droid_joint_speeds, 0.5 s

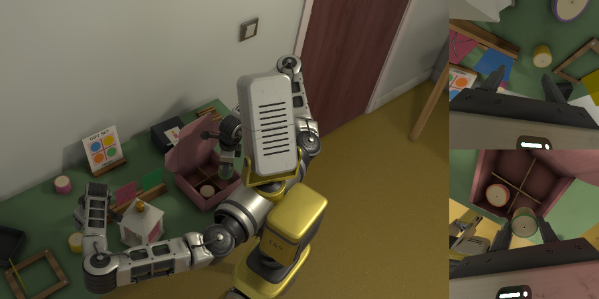R joints 108 49 -115 139 -91 74 55, 283 -161 125, 0 0 -100, 54 -84 0, 53. L joints 105 61 -115 108 -101 64 -130, 487 293 129, 32 0 -95, -1 100 0, 76. Torso joints 453. Base. Camera -332 820 1592, 35 -54 -76, -79 -61 7

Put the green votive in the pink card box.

[-0.01, 0.00, -0.01, 0.00, -0.01, 0.00, 0.00, 0.57, -0.07, 0.12, -0.07, -0.18, -0.01, -0.17, -0.22, 0.31, 0.003, 0.000, 0.000, 0.000]
